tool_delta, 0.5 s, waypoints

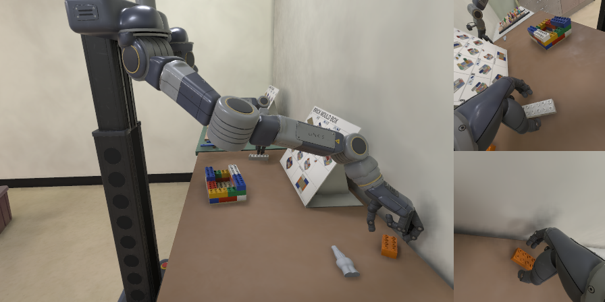R 394 416 564, 0 100 0, 87 0 -49, 58, tips 15 10 124, 24 83 125, 7 84 125, -10 40 66, -22 39 59. L 142 413 1228, -13 99 -1, -9 0 100, 58, tips 15 -11 124, 24 -83 126, 7 -84 125, -10 -40 66, -22 -39 60. Base. Camera 465, -1 32 95, 100 3 0

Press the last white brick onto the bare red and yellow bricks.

R500500500500500500499t500500500i500500500m500500500r500500500l501500499 L500500504498485530501t500500500i500500500m500500500r500500500l500500500
